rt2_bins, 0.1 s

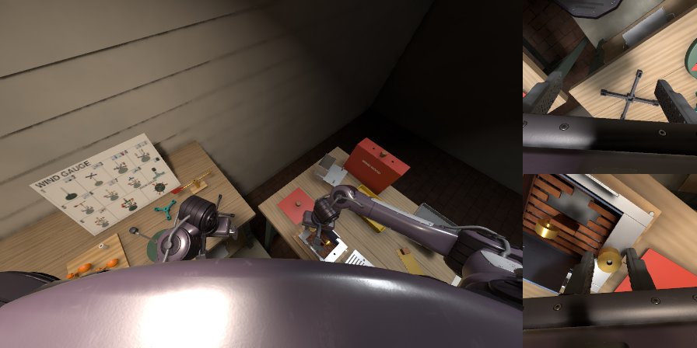R 343 -211 72, 0 -1 -100, 24 97 -1, 37. L 269 148 234, 0 0 -100, 0 100 0, 110. Base. Camera 123 0 842, 54 1 -84, 1 -100 0

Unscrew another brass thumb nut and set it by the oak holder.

0 128 128 128 128 128 104 218 128 128 128 128 128 128 0 128 128 128
